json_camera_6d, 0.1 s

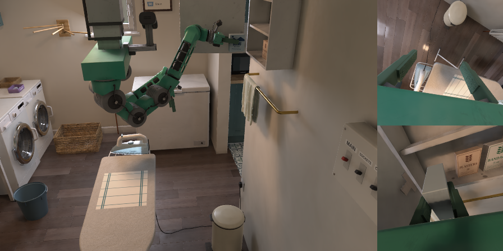R 263 -452 1642, 98 14 17, 10 45 -89, 33. L -113 -124 2130, 15 91 37, 24 33 -91, 104. Base. Camera 2047, -2 -89 -45
{"right": {"position": [0.263, -0.452, 1.642], "rotation": [0.198, -0.884, -0.423, 0.097, 0.447, -0.889], "gripper": 0.033}, "left": {"position": [-0.113, -0.124, 2.130], "rotation": [0.959, -0.230, 0.166, 0.237, 0.333, -0.913], "gripper": 0.104}, "base": [0.000, 0.000, 0.000]}

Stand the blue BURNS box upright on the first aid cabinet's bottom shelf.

{"right": {"position": [0.306, -0.454, 1.648], "rotation": [0.193, -0.885, -0.424, 0.099, 0.448, -0.889], "gripper": 0.026}, "left": {"position": [-0.113, -0.124, 2.130], "rotation": [0.959, -0.229, 0.166, 0.238, 0.333, -0.913], "gripper": 0.104}, "base": [0.000, 0.000, 0.000]}
